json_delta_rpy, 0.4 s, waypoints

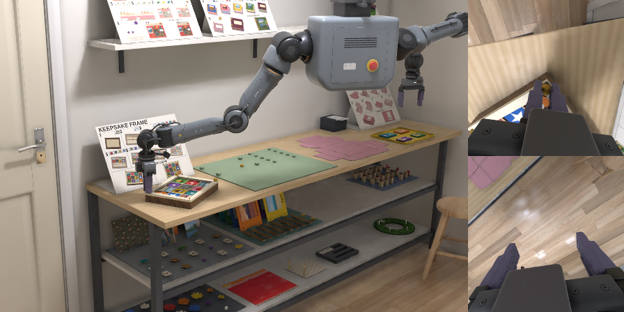R 389 -533 304, 0 0 -100, 0 -100 0, 94. L 175 772 57, 0 0 -100, 99 11 0, 15. Base. Camera -2229 1108 908, 92 -27 -28, -28 -96 1

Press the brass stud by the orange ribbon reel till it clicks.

{"right": {"position": {"x": 0.0, "y": -0.1, "z": 0.0}}, "left": {"position": {"x": -0.1, "y": -0.2, "z": 1.9}, "grip": 0.32}}
